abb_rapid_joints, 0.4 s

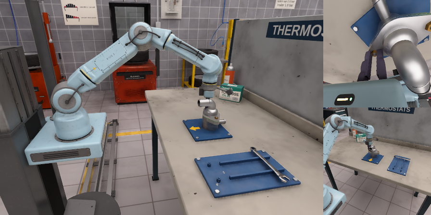R joints -12 50 -31 74 6 74 158, 678 -46 95, 0 0 -100, -34 -94 0, 12. Torso joints 496. Base. Camera 312 -816 440, 17 90 -39, 98 -19 0
MoveAbsJ [-12.1,50.0,-30.9,74.1,5.7,74.0,157.7], vmax, fine, tool0;
g_MoveTo 12.1;
Set_torso [496.5];
Set_base [0.0,0.0,0.0];

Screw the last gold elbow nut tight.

MoveAbsJ [-11.9,50.2,-30.7,73.8,5.6,74.6,157.4], vmax, fine, tool0;
g_MoveTo 27.1;
